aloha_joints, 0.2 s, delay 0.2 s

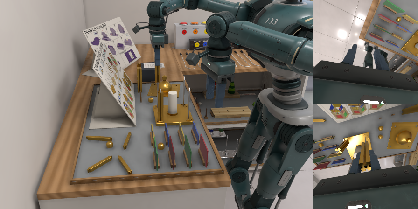R joints 104 29 -99 87 -77 89 -123, 503 -118 246, 0 0 -100, 0 -100 0, 22. L joints 114 72 -98 116 -77 100 -125, 381 324 284, 0 0 -100, 18 -98 0, 47. Torso joints 486. Base. Camera 613 1070 665, -8 -88 -46, -100 9 -1
[1.984, 1.249, -1.708, 2.019, -1.344, 1.745, -2.178, 0.43, 1.818, 0.498, -1.727, 1.514, -1.350, 1.547, -2.145, 0.20, 0.486, 0.000, 0.000, 0.000]

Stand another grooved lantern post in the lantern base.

[1.983, 1.249, -1.709, 2.018, -1.345, 1.744, -2.178, 0.43, 1.685, 0.497, -1.796, 1.534, -1.461, 1.406, -2.125, 0.00, 0.487, 0.000, 0.000, 0.000]
